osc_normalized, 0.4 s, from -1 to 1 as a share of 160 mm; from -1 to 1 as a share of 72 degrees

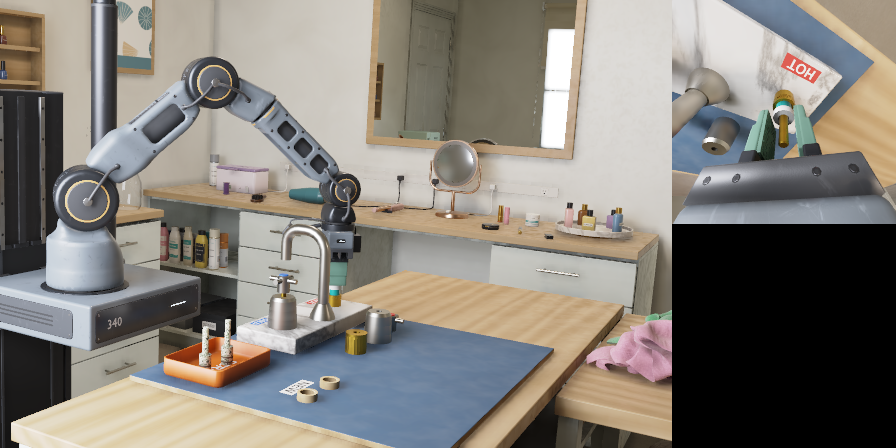R 387 378 101, 0 0 -100, -61 79 0, 26. Base. Camera 1169 -1075 470, -47 87 -15, 87 48 5

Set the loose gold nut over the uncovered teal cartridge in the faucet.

[0.001, -0.002, 0.178, 0.000, 0.000, 0.000, 0.45, 0.000, 0.000, 0.000]
